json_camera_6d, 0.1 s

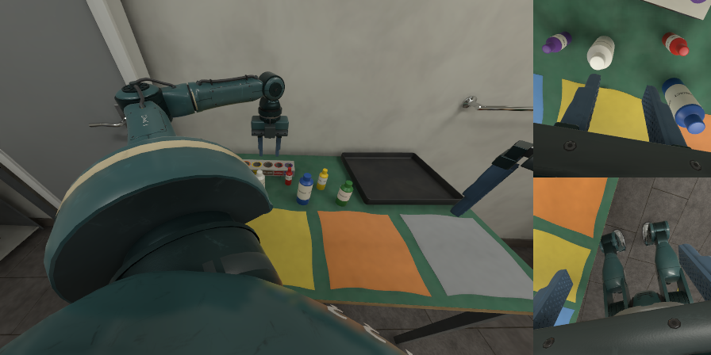R 273 69 179, 0 75 66, 50 57 -65, 110. L 9 -87 612, -1 75 66, 100 1 0, 44. Base. Head 60 41. Camera 520, 0 -75 -66
{"right": {"position": [0.273, 0.069, 0.179], "rotation": [0.869, -0.327, 0.372, 0.495, 0.573, -0.653], "gripper": 0.110}, "left": {"position": [0.009, -0.087, 0.612], "rotation": [0.001, -0.659, 0.752, 1.000, 0.007, 0.005], "gripper": 0.044}, "base": [0.000, 0.000, 0.000], "head": [1.052, 0.720]}

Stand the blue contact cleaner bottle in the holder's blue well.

{"right": {"position": [0.273, 0.069, 0.179], "rotation": [0.869, -0.326, 0.372, 0.495, 0.573, -0.653], "gripper": 0.110}, "left": {"position": [0.051, -0.072, 0.599], "rotation": [0.001, -0.652, 0.758, 1.000, 0.000, -0.002], "gripper": 0.047}, "base": [0.000, 0.000, 0.000], "head": [1.050, 0.720]}
